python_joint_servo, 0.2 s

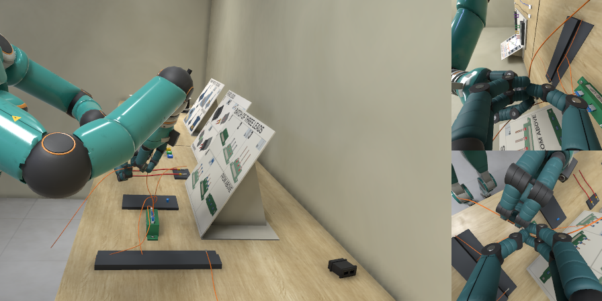R joints 70 43 -36 99 95 -90 2, 451 -37 166, -19 53 -83, 53 76 37, 0, tips 0 -4 145, 12 5 147, -12 2 147. L joints 56 55 -61 129 15 -22 41, 420 -45 163, 41 -88 -24, -1 26 -97, 0, tips 0 8 130, 12 -4 131, -12 -4 131. Torso joints 450. Base. Camera 421 -1020 435, 21 95 -22, 98 -19 9
right.servo_j([1.225, 0.749, -0.627, 1.727, 1.659, -1.569, 0.032])
right.gripper.move(0.000)
right.move_thumb(0.000, -0.004, 0.145)
right.move_index(0.012, 0.005, 0.147)
right.move_middle(-0.012, 0.002, 0.147)
left.servo_j([0.974, 0.958, -1.058, 2.249, 0.253, -0.387, 0.712])
left.gripper.move(0.000)
left.move_thumb(0.000, 0.008, 0.130)
left.move_index(0.012, -0.004, 0.131)
left.move_middle(-0.012, -0.004, 0.131)
torso.move(0.450)
base.move(0.000, 0.000, 0.000)

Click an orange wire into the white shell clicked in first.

right.gripper.move(0.001)
right.move_thumb(0.000, 0.005, 0.141)
right.move_index(0.012, -0.003, 0.144)
right.move_middle(-0.012, -0.006, 0.143)
left.servo_j([0.971, 0.961, -1.057, 2.251, 0.253, -0.386, 0.712])
left.move_thumb(0.000, 0.004, 0.127)
left.move_index(0.012, -0.001, 0.129)
left.move_middle(-0.012, 0.000, 0.129)
